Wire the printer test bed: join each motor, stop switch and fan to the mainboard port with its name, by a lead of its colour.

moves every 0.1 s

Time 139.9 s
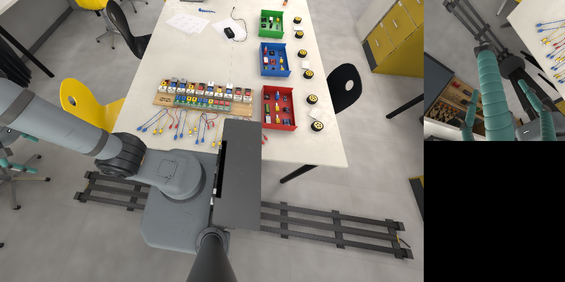C564 R348639311501600501515499599128e401543300 E418565

hold
B500500498
B500500494
B500500487
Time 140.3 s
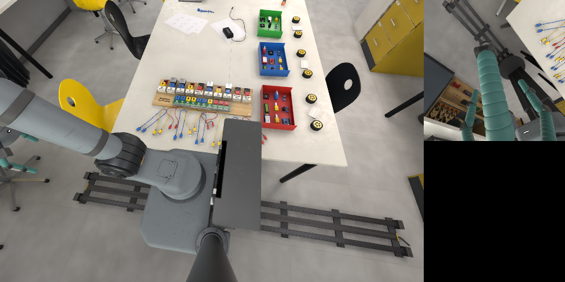C564 R348639311501600501515499599128e401543300 E418565

B500500480
B500500473
B500500467
B500500461
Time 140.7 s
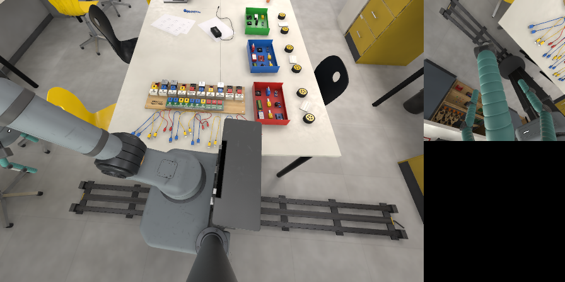C564 R348639311501600501515499599128e401543299 E418565

B500500455
B500500450
B500500444
B500500439
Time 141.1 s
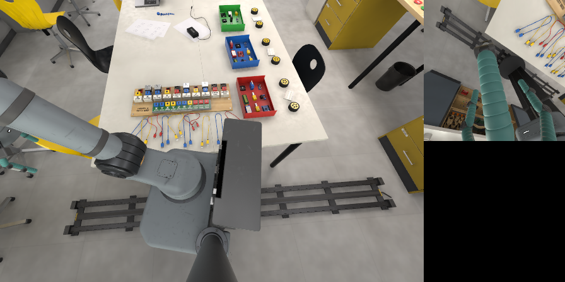C564 R348639311501600501515499599128e401543298 E418565

B500500434
B500500430
B500500426
B500500424
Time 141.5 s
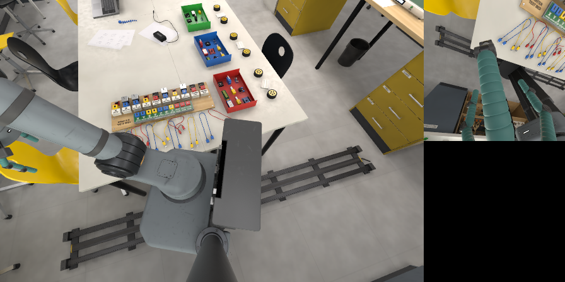C564 R348639311501600500515499599128e401543300 E418565

B500500421
B500500419
B500500416
B500500415
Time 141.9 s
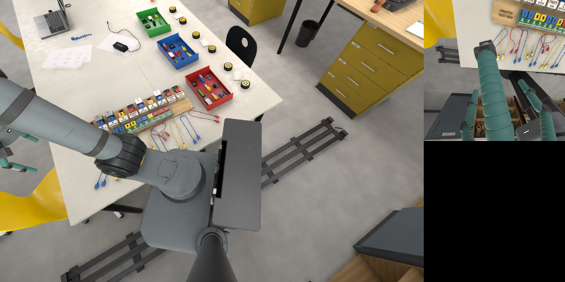C564 R348639311501600500515500599128e401543300 E418565

B500500415
B500500415
B500500415
B500500415
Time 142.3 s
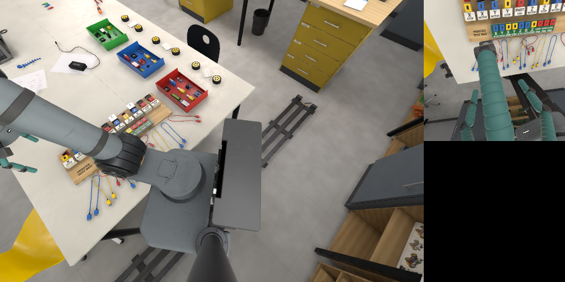C564 R348639311501600500515500599128e401543297 E418565

B500500417
B500500419
B500500421
B500500425
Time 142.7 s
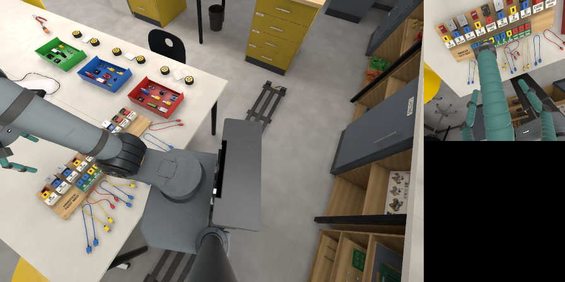C564 R348639311501600500515500599128e401543298 E418565

B500500429
B500500433
B500500436
B500500441
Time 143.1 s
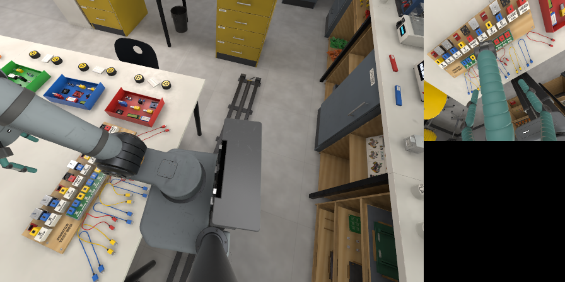C564 R348639311501600500515500599128e401543298 E418565

B500500445
B500500451
B500500456
B500500463
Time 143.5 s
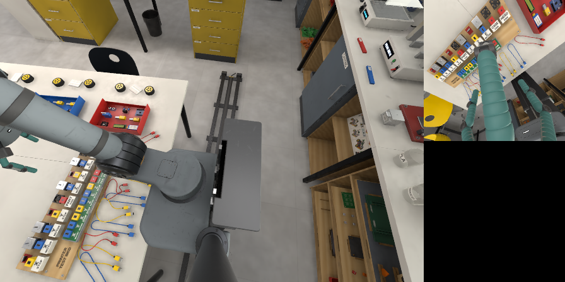C564 R348639311501600500515500599128e401543299 E418565

B500500469
B500500475
B500500482
B500500489
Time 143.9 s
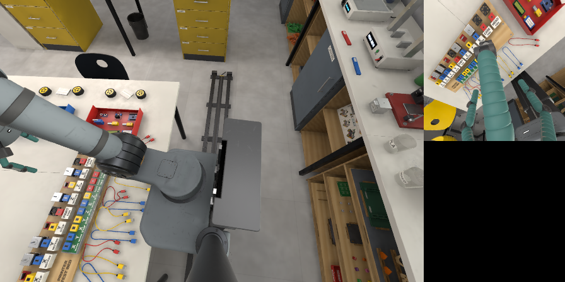C564 R348639311501600500515500599128e401543300 E418565

hold
hold
hold
hold
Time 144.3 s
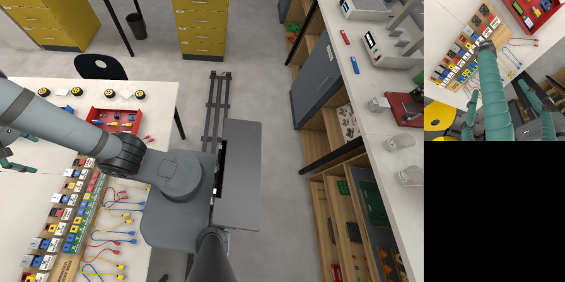C564 R348639311501600501515499599128e401543300 E418565

hold
E501500
E513500
E536499
E567499
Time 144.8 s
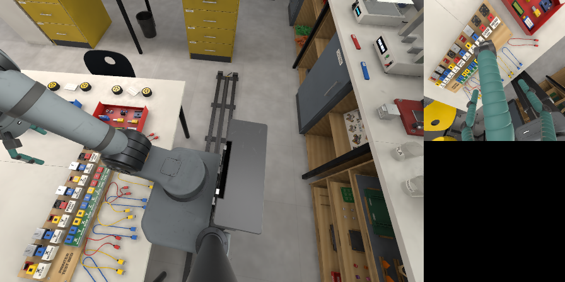C564 R355639322501600501523499597128e407543308 E423564

E599498
E626498
E646497
E657497
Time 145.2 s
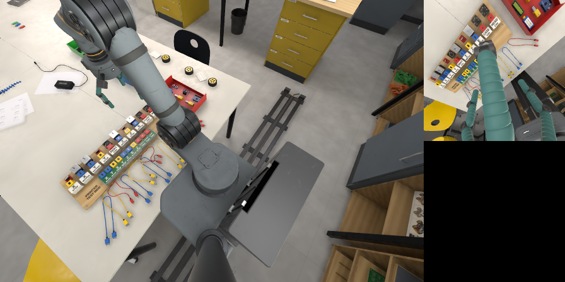C563 R418639383501600500570499572128e455543343 E453564

E657497
E649497
E631497
E605498
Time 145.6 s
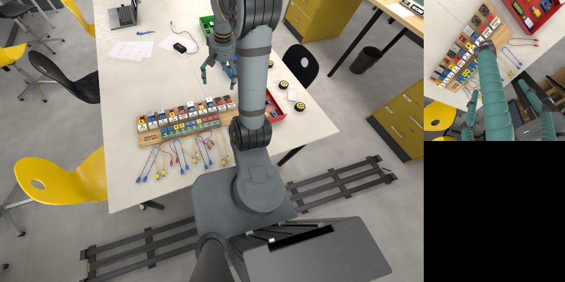C562 R518639400501600500598499517128e525543347 E489563

E571499
hold
hold
hold
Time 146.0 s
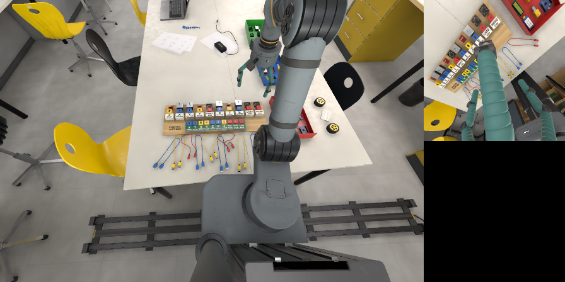C562 R547639394501600499600499499128e544543340 E500563

hold
hold
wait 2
R499500499500498501460
R498500497500494503460
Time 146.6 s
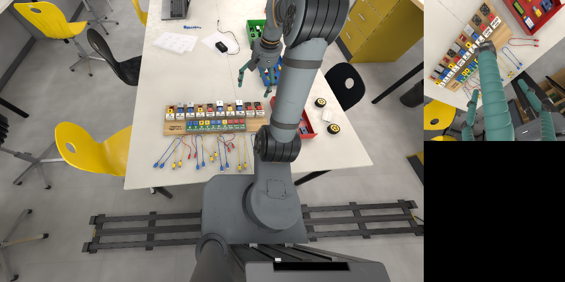C562 R547639393500600499600500501124e545543340 E500563

R497500494500490505460
R495500492499487506460
R493500491499484507460
R492501490498483508460
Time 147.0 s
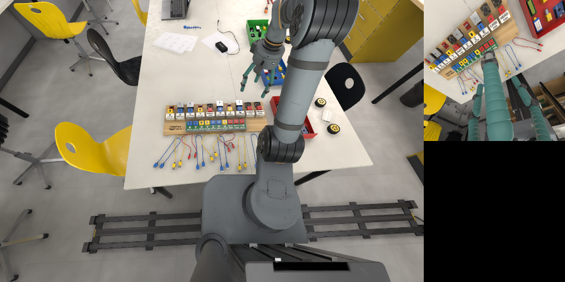C562 R545639390492600498598508519094e548543338 E500563

R492501490498483508460
R492502490497483508460
R492503490497483508460
R491503490496483507460
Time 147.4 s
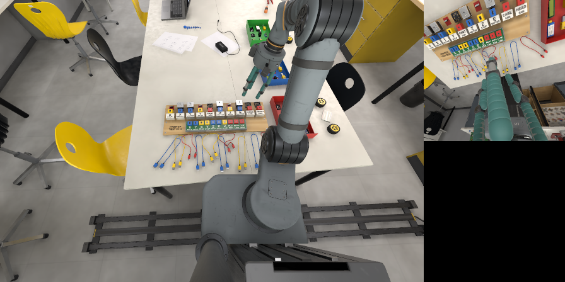C562 R541640385481598489586522545054e551544340 E500563

R492503490496483507467
R491504490496483507500
R491505489495483507500
R491505490494482506500
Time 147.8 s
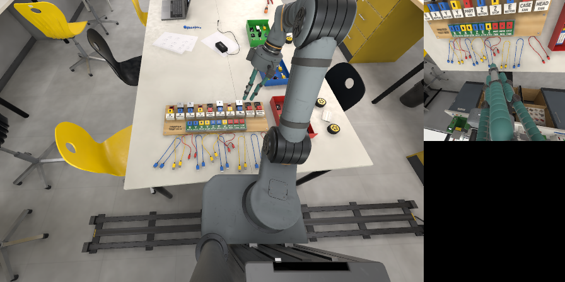C562 R538642381475594477570534563025e552547344 E500563

R491506490494482505500
R491506490494483505500
R491506490494483505500
R491507491493483505500
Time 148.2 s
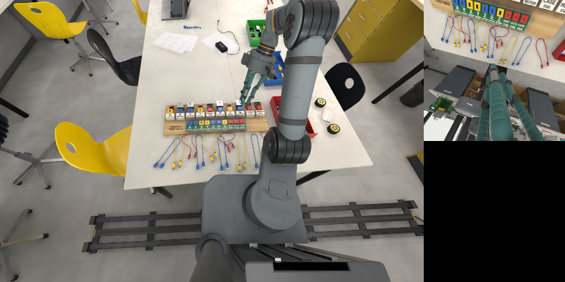C562 R534644377476590464551544574025e551552351 E500563

R492508491493483504500
R492509492493483503500
R492509492493483503500
R492509492492483503500
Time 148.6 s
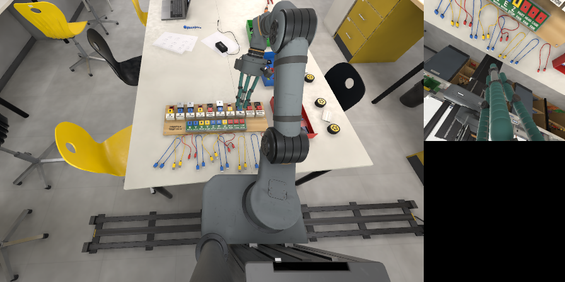C562 R530648373483583447525556579025e546559359 E500563

R493510492492482502500
R494511493492482501500
R494511493492483501500
R495512494492483500500
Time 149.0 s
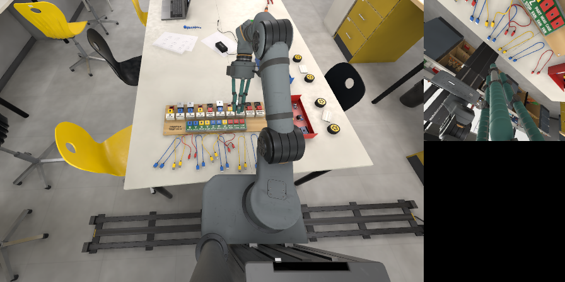C562 R528652371497575434504566575025e538569366 E500563

R496513495492483500500
R497513495492483499500
R498512496493483499500
R498512497494485499500
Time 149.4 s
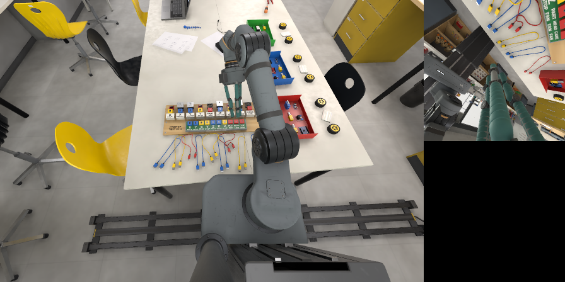C562 R526657369513568428488573567025e528580371 E500563

R499509498495489499500
R500506499497492499500
R501503499
hold
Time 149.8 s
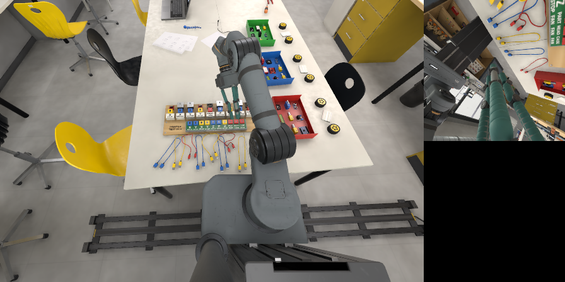C562 R526660368523564427481577561025e522585372 E500563

R500500500500500500500
hold
hold
hold
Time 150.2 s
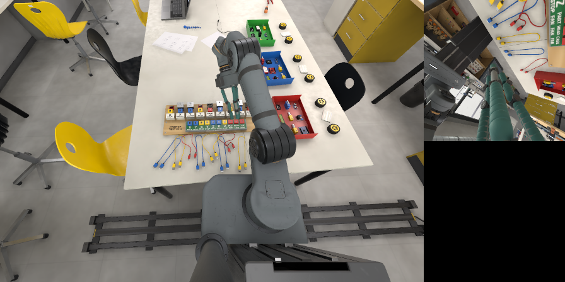C562 R526660368523564427481577561025e522585372 E500563

R501503500
R501508500e501508500
R500513500e501514500
R500517500e500518500
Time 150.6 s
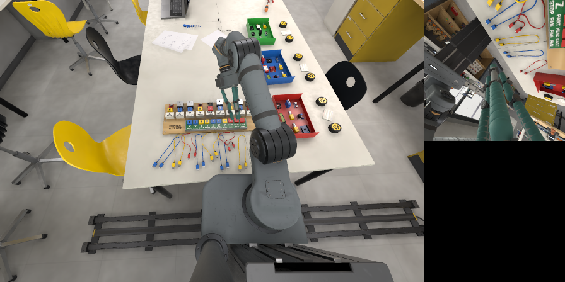C562 R526660368523564427481577561025e522584372 E500563

R500522500e499521500
R500527499e499525501
R500527500e500526501
R500523500e500524500
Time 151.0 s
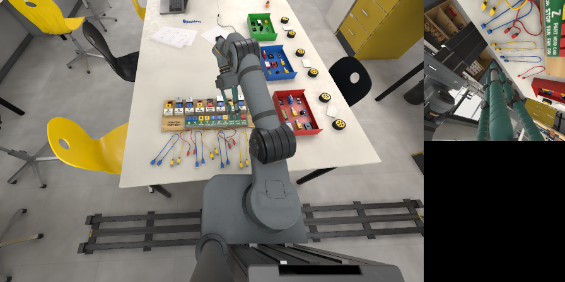C562 R526662368523564427481577561025e522585373 E500563

R500522500e500523500
R500522500e500522500
R500522500e500522500
R500522500e500522500
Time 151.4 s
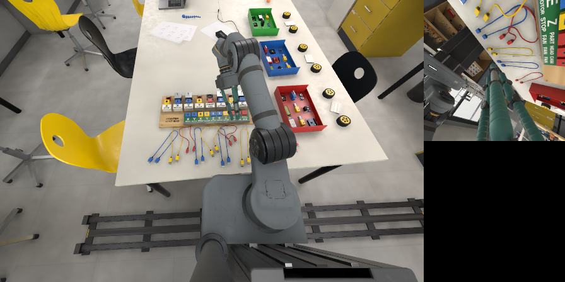C562 R526661368523564427481577561025e522584373 E500563

R500524500e500524500
R500523500e500523500
R500522500e500522500
R500522500e500522500
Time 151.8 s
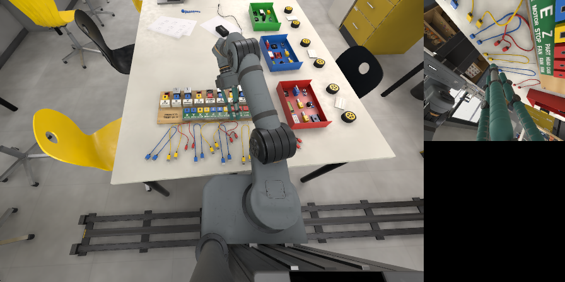C562 R526661368523564427481577561025e522584373 E500563

R500523500e500523500
R500522500e500523500
R500522500e500522500
R500522500e500522500
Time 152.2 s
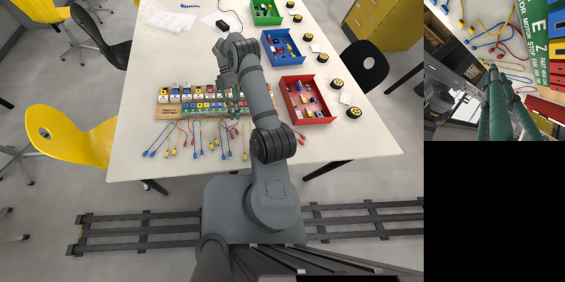C562 R526661368523564427481577561025e522584373 E500563

R500521500e500522500
R500518500e500520500
R500514500e500516499
R500509500
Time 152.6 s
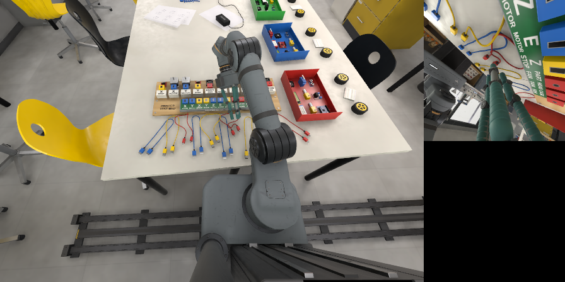C562 R526660368523564427481577561025e522584372 E500563

hold
hold
hold
hold
R502502492
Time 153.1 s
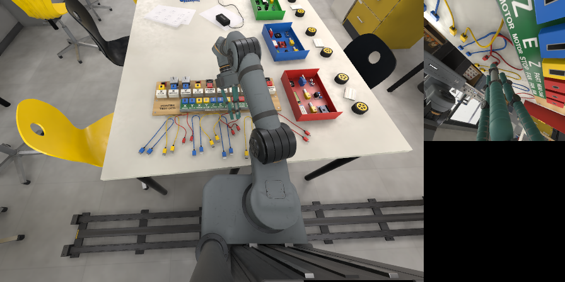C562 R526660368523564427481577561025e522585372 E500563

R505504484
R506508482
R505512485
R503512490
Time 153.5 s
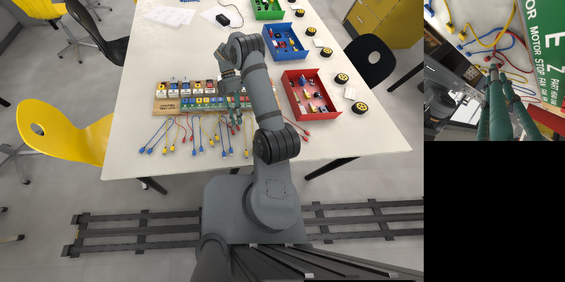C562 R528663362523564427481577561025e524581371 E500563

R501511495
R501508498
R500506500
hold
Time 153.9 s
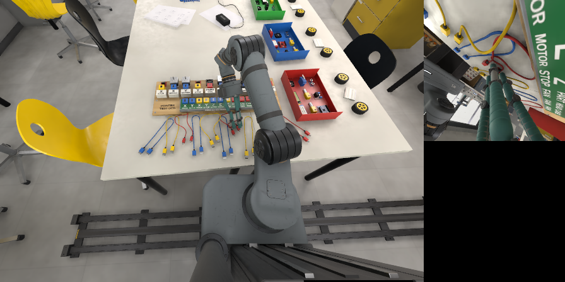C562 R529667360523564427481577561025e524582371 E500563

hold
R500503500500500500475
R499505501
hold
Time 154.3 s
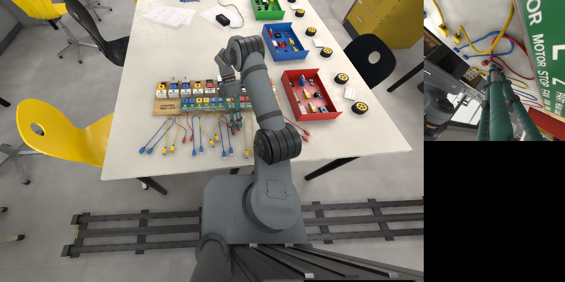C562 R529667361524564427482577561020e524583371 E500563

R498504500
hold
hold
hold
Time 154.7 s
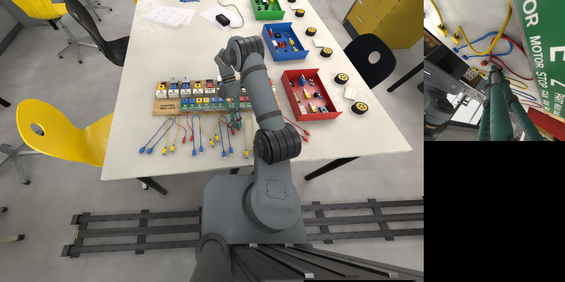C562 R529667361524564427482577561015e524583371 E500563

hold
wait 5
R498499499
R498494499501500501500
R500484500505501502500
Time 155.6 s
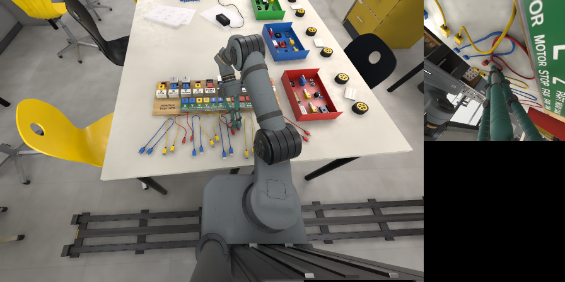C562 R529666360523564427481576562015e524582370 E500563

R502476500508502503500
R504472501512503504500
R504471503515503504500
R505472504517504505500
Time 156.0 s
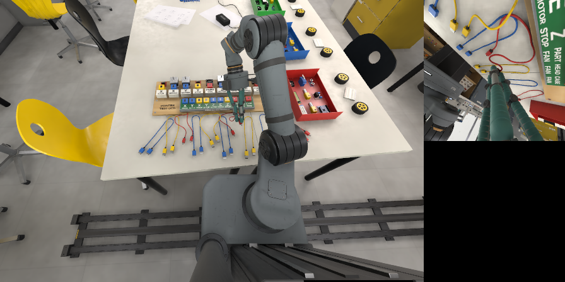C562 R530654361516580442479560577015e531563360 E500563

R507474505518504505500
R509477508518504505500
R509479509517503505500
R510482511518503505500
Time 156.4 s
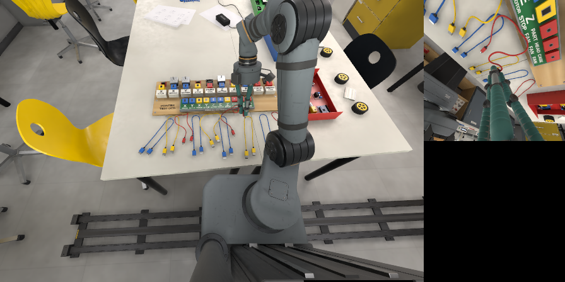C562 R534644364507594465480535591015e541547343 E500563

R511485512518504504500
R512488513518504504500
R512490515518504504500
R512492516518504504500
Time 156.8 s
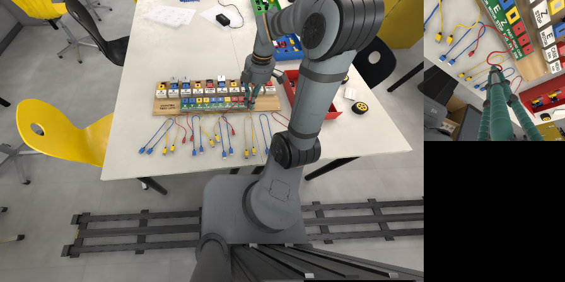C562 R539640370500600492484508598015e550539327 E500563

R512495517518503503500
R511499518519503503500
R510501519519503503500
R510504520519504503500
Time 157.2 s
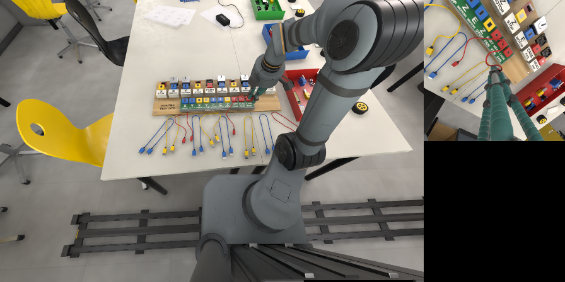C562 R544640378496598520489480597015e555536315 E500563

R508507521519504503500
R506510522520503502500
R502511521519503502500
R495511516514501504500
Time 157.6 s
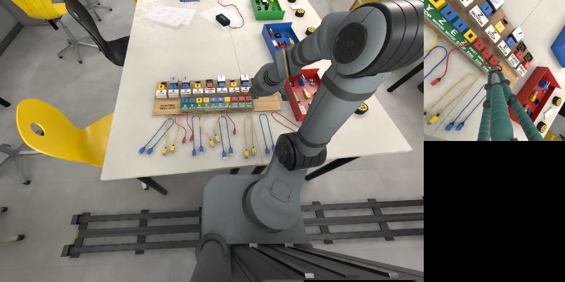C562 R545644387494589546495454589015e557536312 E500563

R498509513510501502500e495503510
R504508511508502499500e498504511
R503508510508502498500
R503509509508502499500
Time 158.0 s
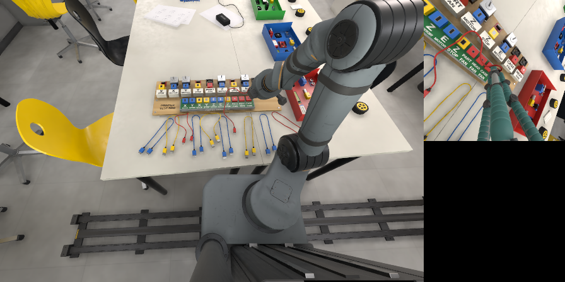C562 R545647391494583555496445583015e557537317 E500563

R501509507507502500500e505509511
R497506505505501501500
hold
R499500501
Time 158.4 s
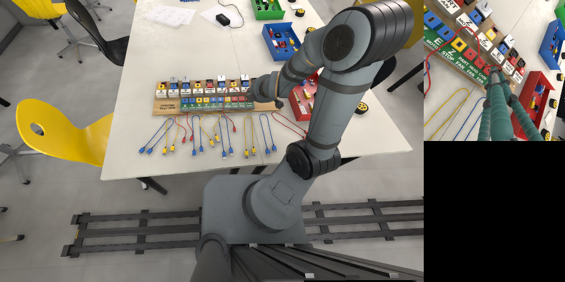C562 R545649393495579561498438579015e557540321 E500563

hold
hold
hold
hold
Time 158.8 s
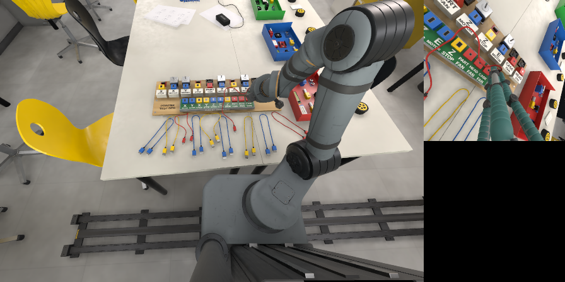C562 R545649393494579561498439579015e558540321 E500563

hold
hold
hold
hold
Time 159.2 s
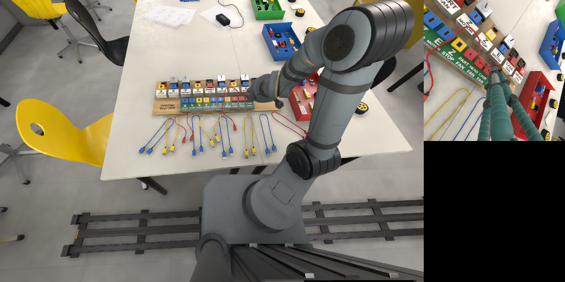C562 R545649393494579561498439579015e558540321 E500563

hold
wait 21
R499506501498501499500
R498512502496502499500
R498514502e496507511
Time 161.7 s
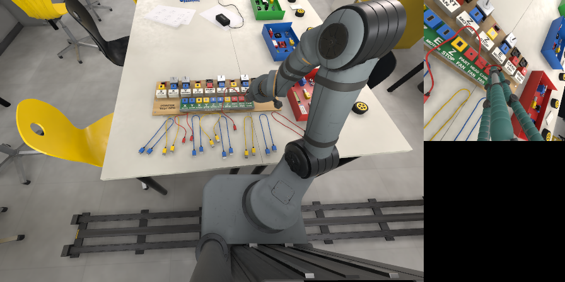C562 R544651393495580560498440580015e556541324 E500563

R499512501498501499500e499508507
R501508499e500506504
R500505500
hold
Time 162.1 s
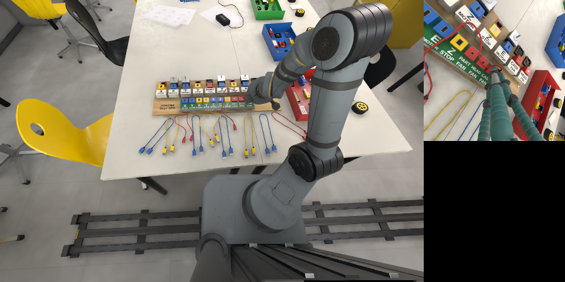C562 R544655394497581558499442581015e555543326 E500563

R500503500
hold
hold
R500504500
R500506499
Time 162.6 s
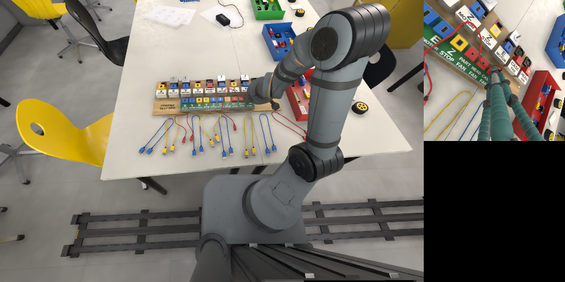C562 R544656394497581558499442581015e555543326 E500563

hold
hold
hold
R501505498
R501506497e503504498
